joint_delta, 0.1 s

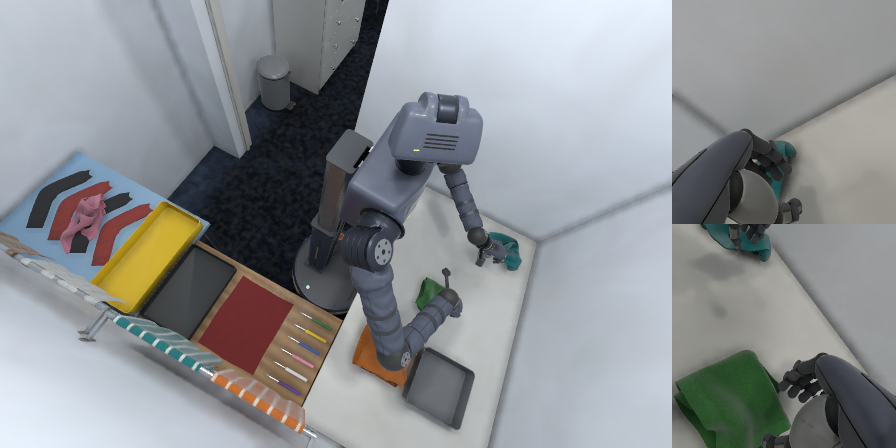R joints 48 31 -90 94 27 -54 54, 464 -61 878, -13 -7 -99, 88 44 -15, 50, tips 15 14 124, 21 79 125, 4 79 125, -13 80 121, -28 82 109. L joints 21 31 -50 87 -15 -59 79, 574 232 887, 24 8 -97, -92 -31 -26, 28, tips 15 -25 125, 21 -69 125, 4 -68 125, -12 -68 122, -27 -71 109. Torso joints 889. Base. Camera 48 -497 2085, -10 38 -92, 85 51 12

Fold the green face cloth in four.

R524516476494553557403500t501499500i500500500r500499500l500500501 L500500500500500500500499t500501500i500500500m500500500r499500500l499500500 B500500500
